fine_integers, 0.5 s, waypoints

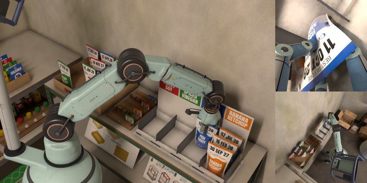R 271 -546 130, 14 4 -99, 94 -32 13, 11, tips 0 -15 146, 8 6 147, -13 7 146. Base. Camera -719 -572 1146, 72 26 -64, 33 -94 -1
27126,-54558,13007,24993,17972,2145,1056,0,-1543,14639,823,576,14668,-1262,682,14611,0,0,0

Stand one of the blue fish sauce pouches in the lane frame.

27128,-54580,12393,24994,17950,2144,723,0,-1726,14528,925,476,14468,-1356,780,14506,-12,16,-1
